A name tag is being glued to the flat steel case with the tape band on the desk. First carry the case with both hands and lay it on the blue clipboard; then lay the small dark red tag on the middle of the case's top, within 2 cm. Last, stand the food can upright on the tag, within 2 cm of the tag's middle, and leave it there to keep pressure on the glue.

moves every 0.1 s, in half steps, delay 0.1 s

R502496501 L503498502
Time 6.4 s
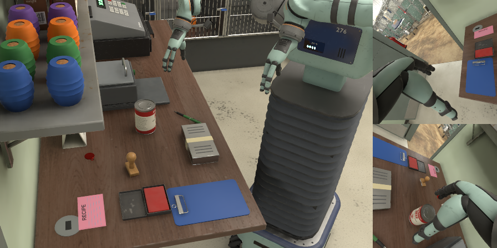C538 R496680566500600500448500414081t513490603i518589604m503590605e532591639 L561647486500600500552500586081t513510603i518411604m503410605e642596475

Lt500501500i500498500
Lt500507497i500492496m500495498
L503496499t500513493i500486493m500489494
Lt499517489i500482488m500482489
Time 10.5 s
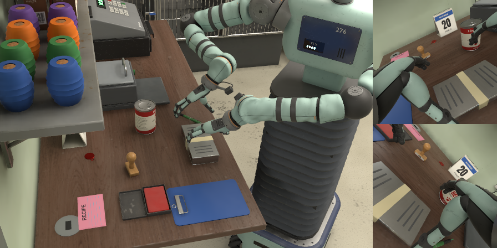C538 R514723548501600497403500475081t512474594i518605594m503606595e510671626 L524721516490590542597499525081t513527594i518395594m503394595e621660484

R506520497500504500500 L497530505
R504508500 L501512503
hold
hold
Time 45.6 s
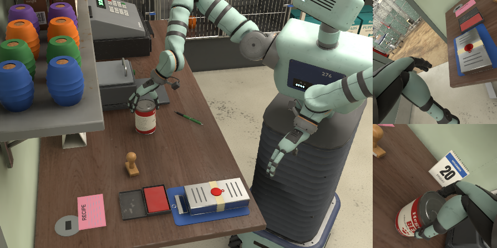C538 R469721555500600501403500476077t513496604i518586605m503585605e509634620 L575704468500600500571500570081t513520598i517401598m504400599e651616468

Rm500495500
Rm500495500
Rt500505501i500498501m500499500
Rt500519502i499490502m500495500
Rt501532501i499481503m500491500
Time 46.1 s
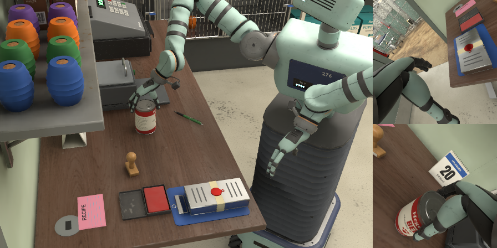C538 R470721555500600501403500476078t513493604i518587605m503581605e509634620 L575704468500600500571500570081t513520598i517401598m504400599e650616468

Rt501537500i499479503m500487500
Rt501533499m501486499
R502494501t501534498i499480502m501484499
R502492501
R502484501
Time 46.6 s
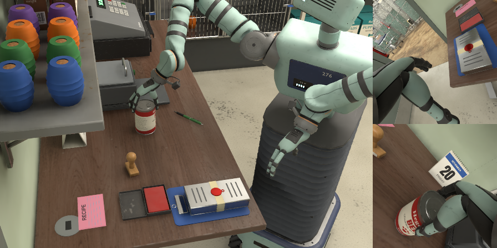C538 R470721555500600501403500476070t513499605i518583606m503580605e509634620 L575704468500600500571500570081t513520598i517401598m504400599e650616468

R502476501
R503472502
R504468500
R504470500
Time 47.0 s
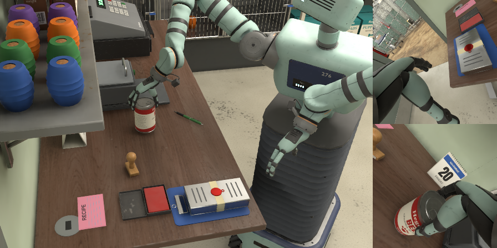C538 R469718555500600501403500476069t513499605i518582606m503580605e511632621 L575704468500600500571500570081t513520598i517401598m504400599e651616468

R502476501
R502482501t500533498i500481502
hold
hold
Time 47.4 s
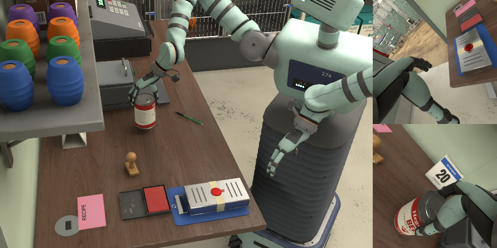C538 R469713555500600501403500476069t513499605i518582606m503580605e513630621 L575704468500600500571500570081t513520598i517401598m504400599e651616468

hold
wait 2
R503492502
hold
hold
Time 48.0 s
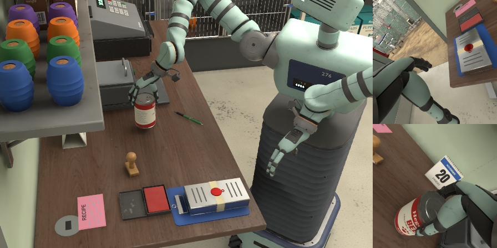C538 R470713555500600501403500476069t513499605i519582606m503580605e513630621 L575704468500600500571500570081t513520598i517401598m504400599e651616468

R504482500
R505468499
R509454492500496500500
R517448482500492500500
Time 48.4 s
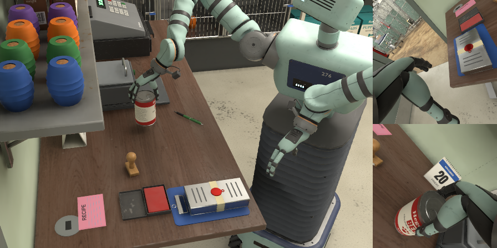C538 R470709555500600501403500476069t512499605i519582606m503580605e514628622 L575704468500600500571500570081t513520598i517401598m504400599e651616468

R530452464500484500500
R541458445500476500500e481520496
R552472431500472500500
R559484423500468500500
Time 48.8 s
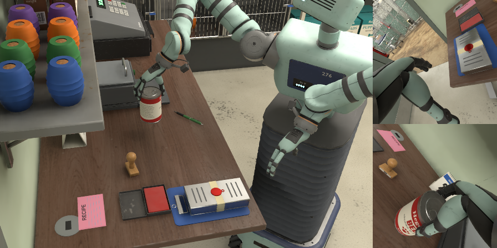C538 R477701545500600501407500462069t512499605i519582606m503580605e515628622 L575704468500600500571500570081t513520598i517401598m504400599e651616468

R561490420500468500500
R561492420497468501500
R562494421497466501500
R562494421498466499500
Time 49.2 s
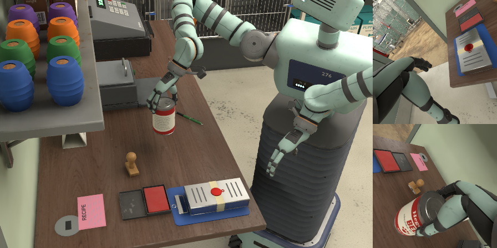C538 R489700527499600501419500441069t512499605i519582606m503580605e503640616 L575704468500600500571500570081t513520598i517401598m504400599e650616468

R561494420498466499500
R561496420500466500500e462584411
R561494420500468500500
R562492421499468502500
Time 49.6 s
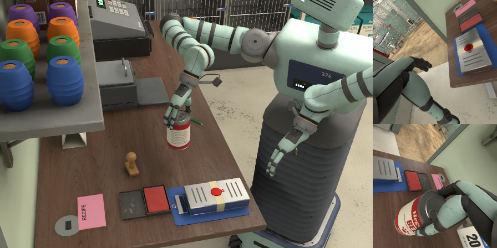C538 R502700509500600501437500422069t512499605i519582606m503580605e492660600 L575704468500600500571500570081t513520598i517401598m504400599e651616468

R562494421497466501500
R561494422498466499500
R559494426498468499500t502534498i498481502
R556496428498470499500
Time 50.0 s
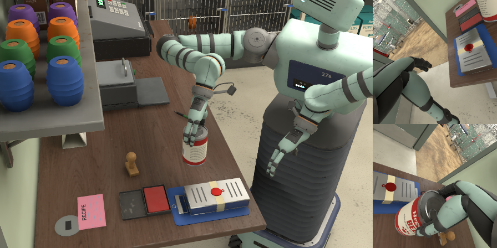C538 R515700490499600501459500409069t512499605i519582606m503580605e490671579 L575704468500600500571500570081t513520598i517401598m504400599e651616468

R551496432498472499500
R547500439500474500500
R542504448497478501500
R535510456497482501500
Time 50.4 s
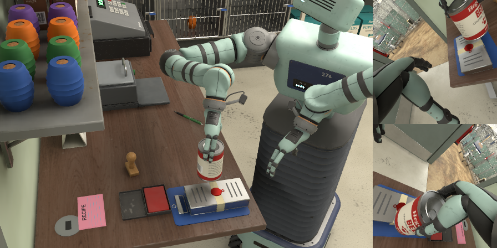C538 R526701476499600501479501402070t513499605i518582606m503580605e494677562 L575704468500600500571500570081t513520598i517401598m504400599e651616468

R526518467498486499500
R518524478498490499500
R509524492
R503522499
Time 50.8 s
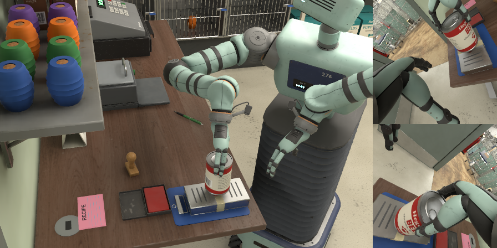C538 R531706468499600500489500401070t513499605i518582606m503580605e498682554 L575704468500600500571500570081t513520598i517401598m504400599e651616468

R501516503
R501508503
hold
R503496502
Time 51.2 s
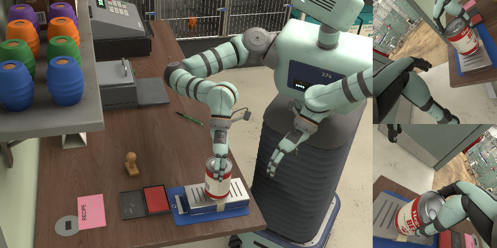C538 R531710468500600500489500401070t513499605i518582606m503580605e498685555 L575704468500600500571500570081t513520598i517401598m504400599e651616468

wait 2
R502498501t501525500i499486502m501489500
Rt500509501i500495501m500496500
Rt500499500i500501500m500501500
Rt500499500i500501500m500501500
Rt500499500i500501500m500502500
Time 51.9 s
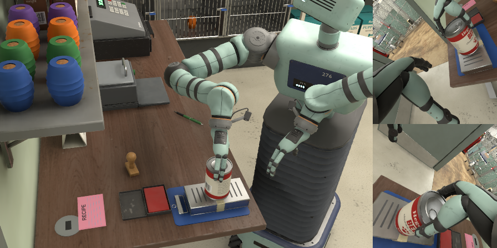C538 R531710468499600500489499401074t513497605i518585606m503581605e498685555 L575704468500600500571500570081t513520598i517401598m504400599e651616468

R501496503t500499500i499500500m500502500
Rt500498500i500499500m500504500
Rm500503500
Rt500499500
hold
hold
Rt500501500i499500500
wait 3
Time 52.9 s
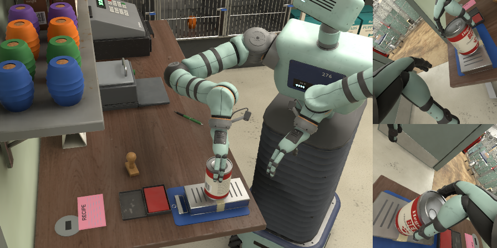C538 R531710469500600500489500401079t513494604i517586605m503585606e498685555 L575704468500600500571500570081t513520598i517401598m504400599e651616468

hold
hold
Ri501500500
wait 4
R502494501
R502484501
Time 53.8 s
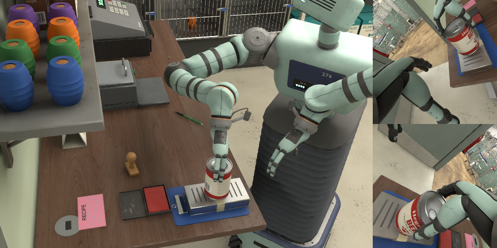C538 R531710469500600500489500401079t513494604i518586605m503585606e498685555 L575704468500600500571500570081t513520598i517401598m504400599e651616468

R502470501
R502454504t500499500i500501500m500502500
R504442509t500498500
R506436526
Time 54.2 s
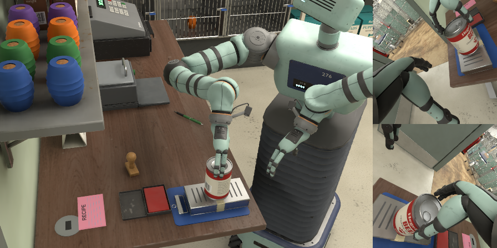C538 R531705469500600500489500401080t513494604i518586605m503585606e498681554 L575704468500600500571500570081t513520598i517401598m504400599e651616468

R506434545
R507442552t500499500e488468525
R506454550
R505466542
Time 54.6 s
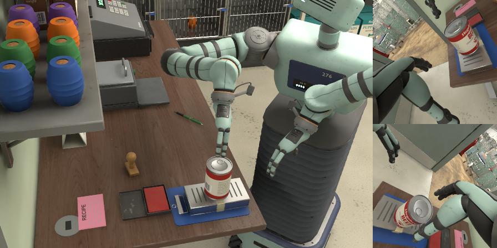C538 R532692477499600499489499401081t513492604i518587605m503587606e495673558 L575704468500600500571500570081t513520598i517401598m504400599e651616468

R505476531m501501500
R503486515
hold
R502496501
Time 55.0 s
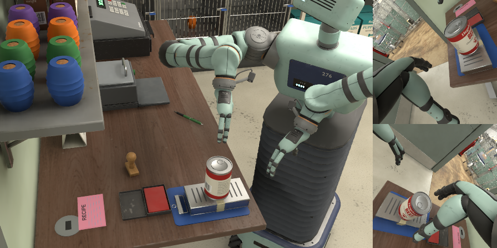C538 R532687483500600499489499401081t513491604i518587605m504587606e493669563 L575704468500600500571500570081t513520598i517401598m504400599e651616468

hold
hold
hold
hold
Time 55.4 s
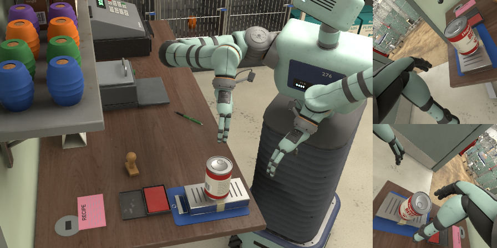C538 R532687483500600500489500401081t513491604i518587605m504588606e493668563 L575704468500600500571500570081t513520598i517401598m504400599e650616468

hold
hold
hold
hold
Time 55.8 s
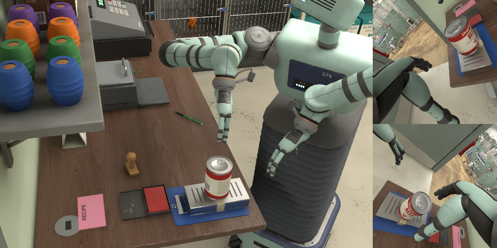C538 R532687483500600500489500401081t513491604i518587605m504588606e493668563 L575704468500600500571500570081t513520598i517401598m504400599e650616468

done
